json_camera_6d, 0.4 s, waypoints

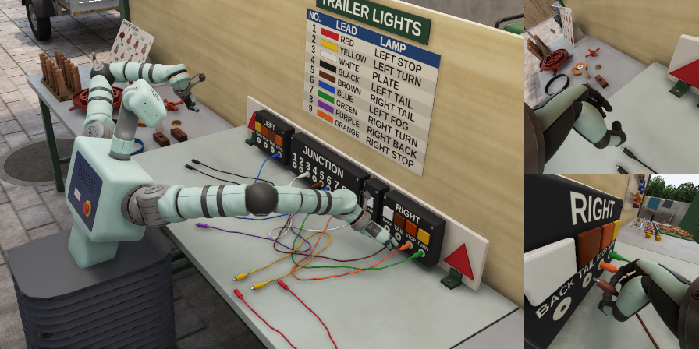R 384 215 1785, 49 57 66, 55 39 -74, 2, tips 17 28 90, 17 48 91, 5 38 52. L -250 -236 2268, 44 81 38, 38 22 -90, 12, tips 15 -22 90, 14 -57 91, 5 -37 62. Base. Camera 1918, 0 -87 -50
{"right": {"position": [0.384, 0.215, 1.785], "rotation": [0.676, -0.727, 0.119, 0.547, 0.387, -0.743], "gripper": 0.002, "thumb": [0.017, 0.028, 0.090], "index": [0.017, 0.048, 0.091], "middle": [0.005, 0.038, 0.052]}, "left": {"position": [-0.250, -0.236, 2.268], "rotation": [0.815, -0.538, 0.216, 0.383, 0.219, -0.897], "gripper": 0.012, "thumb": [0.015, -0.022, 0.090], "index": [0.014, -0.057, 0.091], "middle": [0.005, -0.037, 0.062]}, "base": [0.000, 0.000, 0.000]}

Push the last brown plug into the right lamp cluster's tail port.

{"right": {"position": [0.384, 0.214, 1.786], "rotation": [0.676, -0.727, 0.119, 0.547, 0.387, -0.742], "gripper": 0.000, "thumb": [0.017, 0.036, 0.087], "index": [0.018, 0.039, 0.086], "middle": [0.005, 0.037, 0.053]}, "left": {"position": [-0.250, -0.236, 2.268], "rotation": [0.814, -0.538, 0.217, 0.383, 0.218, -0.898], "gripper": 0.012, "thumb": [0.015, -0.022, 0.090], "index": [0.014, -0.056, 0.091], "middle": [0.005, -0.037, 0.063]}, "base": [0.000, 0.000, 0.000]}
